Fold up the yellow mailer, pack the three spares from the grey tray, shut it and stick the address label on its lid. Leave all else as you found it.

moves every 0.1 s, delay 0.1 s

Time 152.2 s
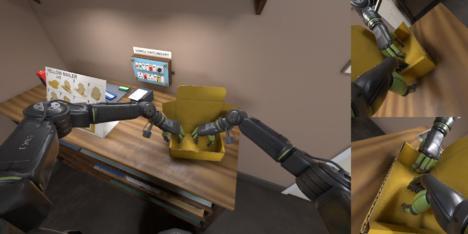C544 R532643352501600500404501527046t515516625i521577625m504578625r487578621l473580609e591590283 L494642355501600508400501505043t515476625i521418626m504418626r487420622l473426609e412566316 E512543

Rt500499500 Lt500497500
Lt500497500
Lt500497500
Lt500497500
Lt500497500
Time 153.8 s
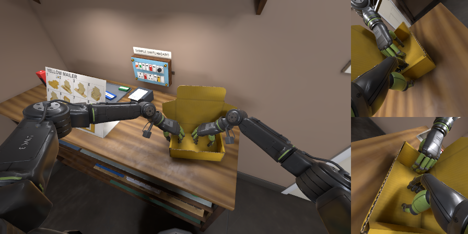C544 R532643352501600501404501527046t515516625i521578626m504578625r487578621l473580609e592590283 L494642355501600508400501505030t515462625i521418626m504418626r487420622l473425609e412566316 E512543

Lt504472486i499516498m501510498r500505500
Lt503475487
Ri500502500 Lt503475488i500514498m500509498r500505499l500502500
hold
Lt503475488
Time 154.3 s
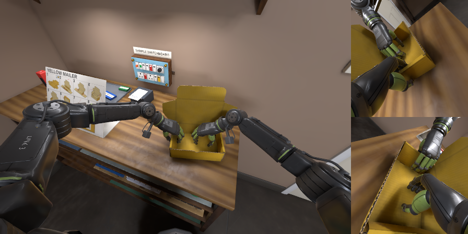C544 R533643352501600500404501527047t515516625i521578625m504578625r487578621l473580609e592590283 L493642355501600508400501505021t515458623i521423625m504422625r487423621l473423609e412566316 E512543

Lr500504500l500501500
Rt499500500
hold
Lr500504499
Ri499501500 Li500505500m500501501r500501500
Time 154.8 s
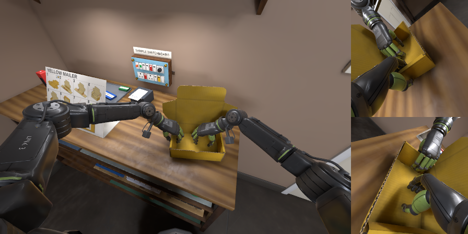C544 R533643352501600500404501527047t515515625i521578625m504578625r487578621l473580609e592590283 L493642355501600508400501505019t515458623i521425625m504424625r487424621l473424609e412566316 E512543

Li501506501m500506502r499506502
hold
Ri500501500 Lm500508500
hold
Li500506500m500506499
hold
Lr500505499
hold
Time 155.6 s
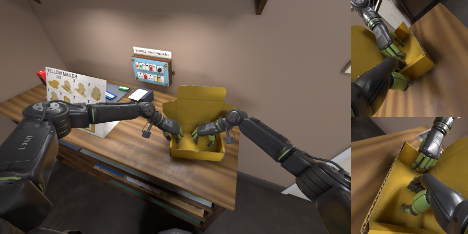C544 R533643352501600500404501527047t515516624i521578625m504578625r487578621l473580609e592590283 L493642355502600508400501505018t515458623i522425627m503425627r486426624l473424609e412566316 E512543

Rt500501500i500500501
hold
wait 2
R503514497i501500500 L501498499500500499500
R503517497 L499497500500500497500
R503517496t500502501 L499496500499500496500
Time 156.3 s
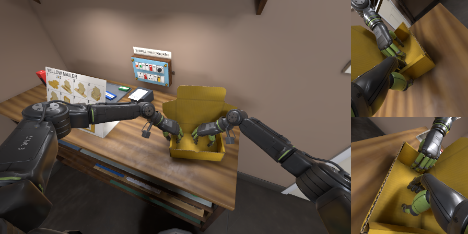C544 R532643352500600501404500527047t515515624i521578626m504578625r487578621l473580609e592590283 L493642355502600508400501505018t515458623i522425627m503425627r486426624l473424609e412567316 E512543

L498495500499500496500
Rt499503501i499500500 L499494500
hold
hold
Rt499504500
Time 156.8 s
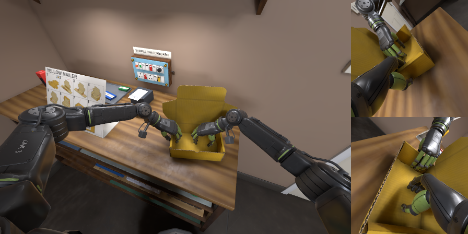C544 R532643353501600501404501527048t516515625i522577625m504578625r487578621l473580609e592590283 L492641355507599507400507506015t515455622i522425627m503424628r486425624l473424609e409569314 E512543

hold
Lt501498499i499512497m501507497r501506498l500506500
Lt501493497i499518496m501510497r501508497l500512500
Lt503482491i499523494m501512496r501508497
Rt499504500 Lt504474486r501504499l500504500
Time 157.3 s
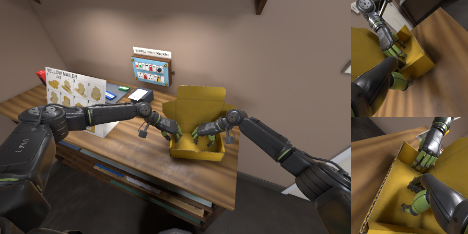C544 R532643353501600500404501527047t516516624i521578626m504578625r487578621l473580609e591590283 L493641355508599507400507506014t515458623i522429626m504428626r487428622l473430609e409569314 E512543

L498498500t504473486
L500497499500499499500t503474486i499510497m500505498r500503500l500501500
Ri499500500 L500496499500500499500t503476487r500503499
L500496500500500499500r500503499
L500496500500500498500
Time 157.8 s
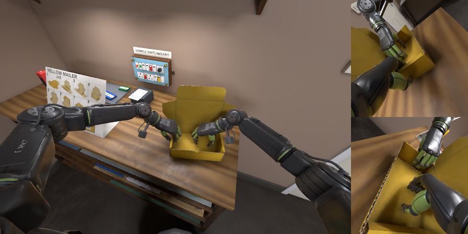C544 R532643353501600500404501527047t516515624i521578625m504578625r487578621l473580609e591590283 L492641355508599507400507505004t515454622i522436625m504434624r487433621l472433609e409569314 E512543

L500495500
Rt499505501
L500495500500500499500
L500495500500500498500
hold
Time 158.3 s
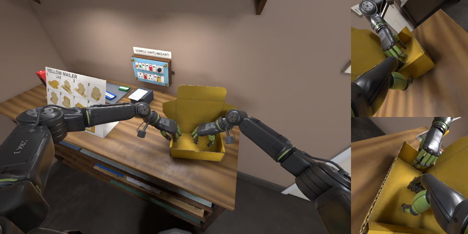C544 R532643352501600501404500527047t515515624i521578625m504578625r487578621l473580609e591590283 L492640355510599507401509506004t515454622i521436626m504434624r487433621l472433610e408569314 E512543

Rt499505500
hold
hold
L502498499501499505500
L504500499501498509500e511484509
L505501500501498509500
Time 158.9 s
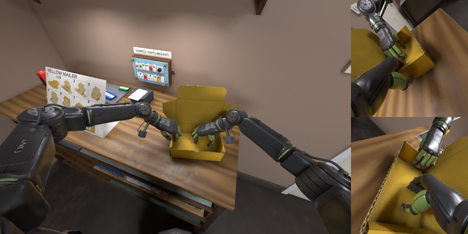C544 R532643353501600500404501527047t515516625i521578625m504578625r487578621l473580609e592590284 L492641356506600508400505506004t515454622i521436626m504434624r487433621l472433610e409569314 E512543

L504501500500499507500
Rt499505499 L504502499500499506500t503475486
Ri501499500 L504504500500499505500l500502500
L504504500500500503500i499510497m500505499
Rt500505500 L503503500500500502500
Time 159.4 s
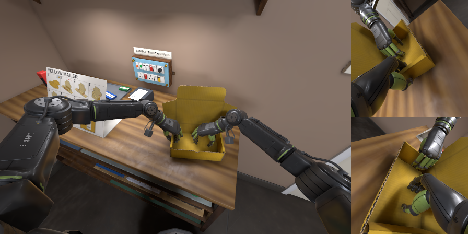C543 R533643353501600501404501527047t515515624i520578625m504578625r487578621l473580609e592590284 L493641356495600508400495504005t515455622i521436625m504435624r488434621l473434609e414564318 E512543

hold
Rt500506500
R502516496t500499501i501507501m500507501r500506500l499507500 L503503499t502480490i500507498m500503499r500501500
R502509494499498501500t500496501i501509500m500508500r500508500l500505500 L502502497500500499500t501493497i500503499m500501499
R501501492499497501500t500495501i501511500m500506500 L500501494499501498500t500501500i500499500m500499500r500499500l500499500
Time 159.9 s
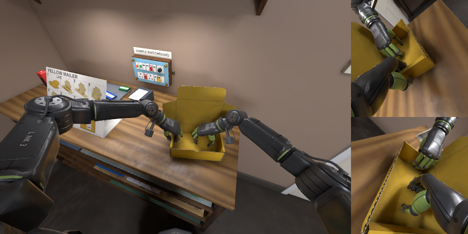C543 R533643353501600501404501527049t515516624i521578625m504581625r487581621l472584609e592590284 L493641356494599509400494504005t515456622i521436625m504435624r487434621l472435609e415563318 E512543

R500493492500496501500t500492501i501510500m500503500l500503500 L499500491499501497500t500503500i500496500m500497500r500496500l500496500
R500482493501497501500t501492500i500502500l500502500e507492500 L497498490500500497500t500504500i500495500m500495500r500495500l500494500
R501461494501498501500t500496500i499498500l500502500e510483503 L498490492500500498500t500525501i500483500m500484501r500485501l500487500
R502445495500499501500i499497500e511476505 L499481496499500499500t500535502i500475500m500477502r500476501l499480500
R503439497 L500478498498500499500i500483500m500483501r500482500l501484500
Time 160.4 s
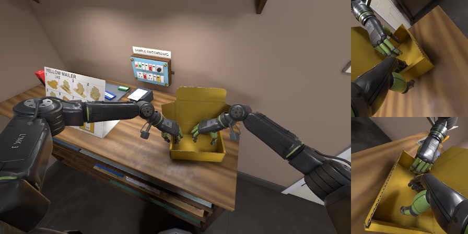C544 R532632349500600501402500522064t515507625i521587625m504586625r487586621l473588609e595586282 L492638352499600508400499505032t515471624i521424626m504424625r487423622l472424610e409563314 E512543

R506442495500501500500t500501500i500499500 L501477499498500499500i500493500m500493500r500494500l501492499
R519459482499506500500 L500466498496500500500r500501500l501497499e498485500
R534477468499512500500 L498455497495499500500i500501500e497478500
R541486460500516501500 L496457495497494500500
R541488457500516501500 L492464493499488501500
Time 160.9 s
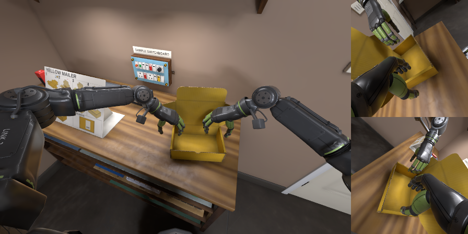C544 R543609339500600500406500534063t515508625i521586625m504586625r487586621l473588609e607576276 L492620351501600502400501503067t515494625i521412626m504412625r487412622l473410609e407555313 E512543

R538492456499515500500 L478462490499479500500
R535497455499515500500 L464456488500472500500
R530502452499516500500e528485440 L455456485500469500500
R526508449499516500500e523482436 L452458484500468499500
R523512449499515500500e516479437 L451460484500468499500
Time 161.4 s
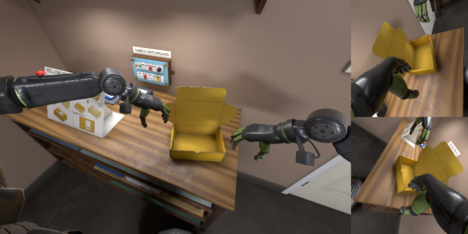C544 R562608315500600501421500561063t515508625i521586625m504586625r487586621l473588609e627571246 L475598345500600501409501458067t515494625i521413625m504412625r487412622l473410609e390543300 E512543

R521515450499515500500e510473438 L450462485499468500500
R516513459499513500500 L449465488499469500500
R511509469500509500500 L446468491499469500500
R506505484500504500500 L442472496499469500500
R502502495 L439476500499468500500
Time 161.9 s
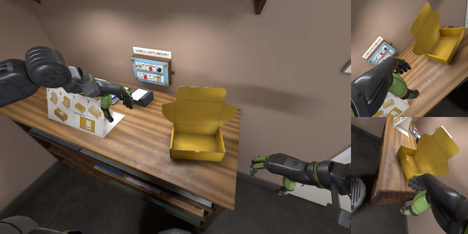C544 R571614294500600501437499578063t515508625i521586625m504586625r487586621l473588609e632558217 L447579339501600502448502414067t515494625i521413625m504412625r487412622l473410609e373544277 E512543

L438481504499468501500
L438485508499469501500
L438487510499469500500
L440489510499470500500
L450491508499474501500
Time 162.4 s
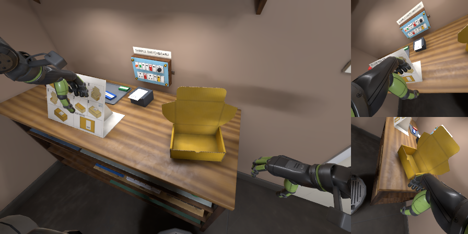C544 R572615293500600500437500578063t515508625i521586625m504586625r487586621l473588609e632557215 L417570342501600501500501400067t515494625i521413625m504412625r487412622l473410609e369552265 E512543

L463493507499481501500
L480496504500490501500
L494499501500497501500
hold
hold
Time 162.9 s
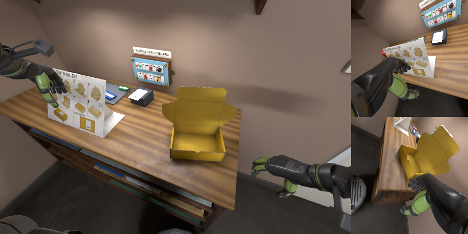C544 R572615294500600500437500578063t515508625i521586625m504586625r487586621l473588609e632557215 L400568345501600501529501404067t515494625i521413625m504412625r487412622l473410609e368552264 E512543

hold
R500499499
R501499499
R502499499500501500500
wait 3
B500501499
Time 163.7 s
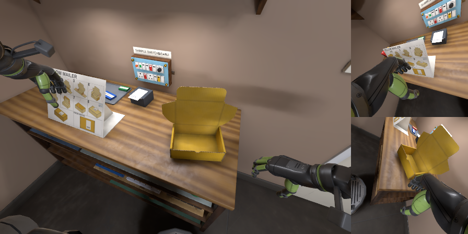C544 R572614293500600500438500578063t515508625i521586625m504586625r487586621l473588609e632556215 L400568345500600501529501404067t515494625i521413625m504412625r487412622l473410609e368552264 E512543

B498504497
B496508494
B495513491
B493517488
B491521485
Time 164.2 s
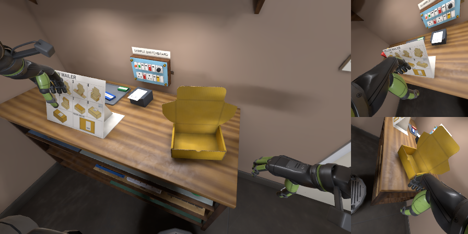C544 R572615293500600500438500578063t515508625i521586625m504586625r487586621l473588609e631556215 L400567345500600501529501404067t515494625i521413625m504412625r487412622l473410609e367552264 E512543

B490526481
B489530478
B487534476
B485537473
B484541470
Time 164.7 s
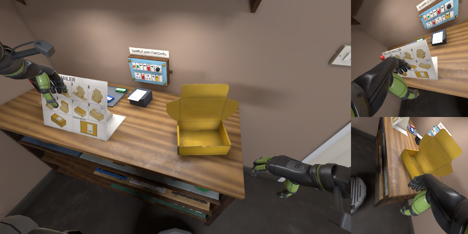C544 R572615293500600500438500578063t515508625i521586625m504586625r487586621l473588609e634556217 L400567345500600501529501404067t515494625i521413625m504412625r487412622l473410609e370552263 E512543

B483544468
B482548466
B480551463
B479554461
B479556459
